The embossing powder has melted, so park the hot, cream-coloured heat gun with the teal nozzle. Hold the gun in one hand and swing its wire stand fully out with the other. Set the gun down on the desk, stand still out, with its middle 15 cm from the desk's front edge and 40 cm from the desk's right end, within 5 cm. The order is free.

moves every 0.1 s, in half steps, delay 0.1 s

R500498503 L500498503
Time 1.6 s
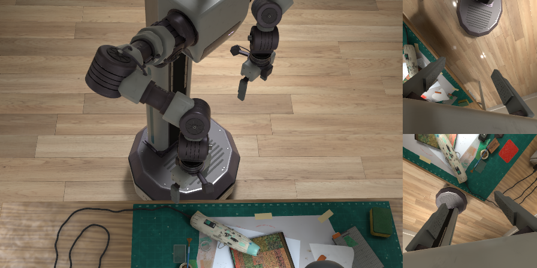C558 R513823401500600500432500427104e463730431 L562822491500600500568500574104e598714530

R499500502
R494508495498498496500
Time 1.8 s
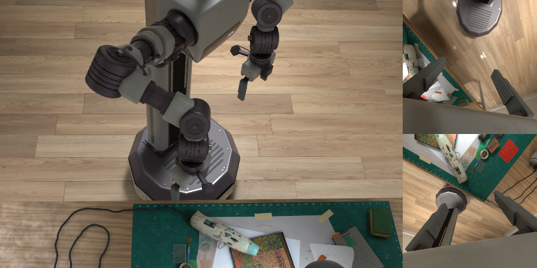C558 R512823401500600500432500426104e463730431 L562822491500600500568500574104e598714530

R486524486493496492500e472520496 L499500504
R477544477490494487500e457534496
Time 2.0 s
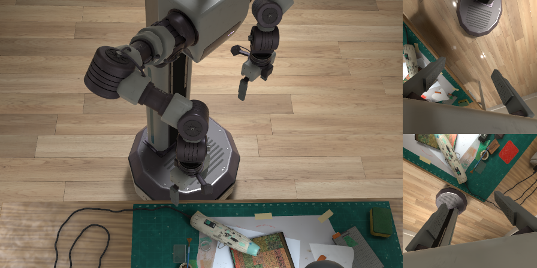C558 R511825400503600498433501426104e460732431 L562822491500600500568500574104e598714530

R472562470486492482500e441550497
R475580470485490478500e431568497
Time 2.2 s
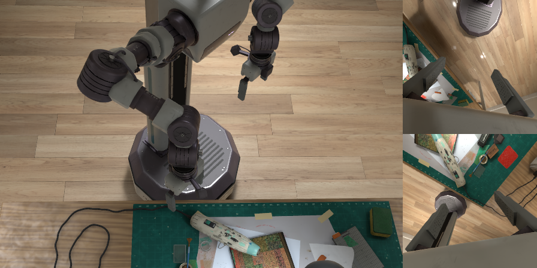C558 R508832396509599494435501424104e454737431 L562822491500600500568500574104e598714530

R486594476481488475500e428584497
R497606488478488473500e430600498
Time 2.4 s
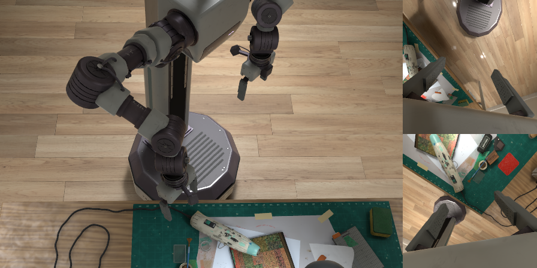C558 R507842393518598489439502421104e446745431 L562822491500600500568500574104e598714530

R514610501478490473500e437612499
R532608515478490473500e449618500
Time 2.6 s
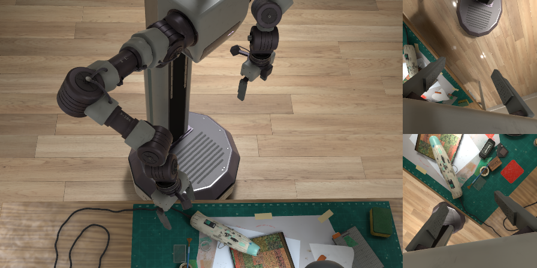C558 R508854393528594483442502418104e440756431 L562822491500600500568500574104e598714530

R543600526480492477500e464618500
R553588537482494478500e480610499
